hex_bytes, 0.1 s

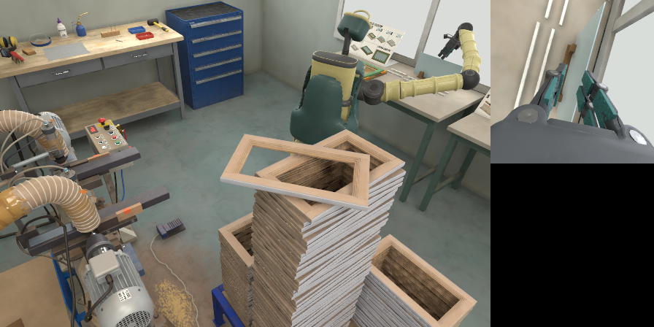R 1426 923 2430, -9 90 43, 81 -19 56, 30. Base. Camera 1153, 0 62 78, 100 0 0

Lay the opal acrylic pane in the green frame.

83F87F86388D7FC848BBC800800800
